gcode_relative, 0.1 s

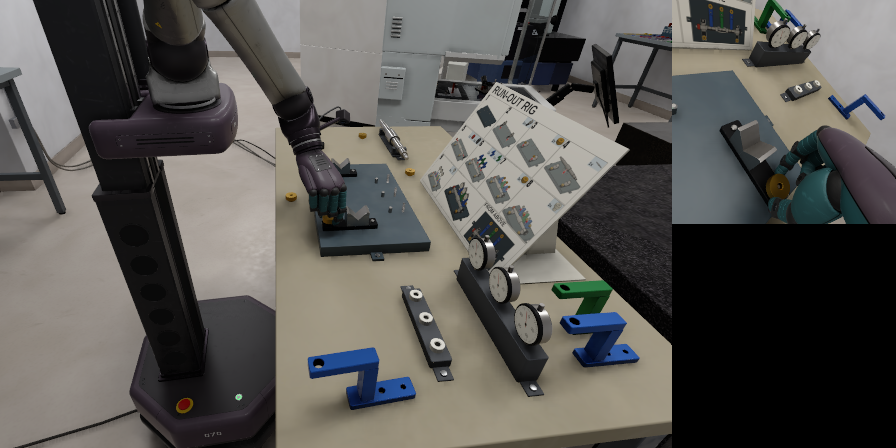R 321 -248 913, 2 1 -100, 38 -92 0, 10, tips 12 28 125, 20 63 126, 7 43 70, -10 41 63, -22 40 57. Base. Camera 198 -904 1331, 17 82 -55, 98 -18 4

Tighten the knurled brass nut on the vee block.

G91 G1 X0.0 Y0.0 Z0.0 A0.0 B0.0 C0.0 S0.0
M100 (thumb) -1.8 -9.6 1.9
M100 (index) -2.4 9.7 3.4
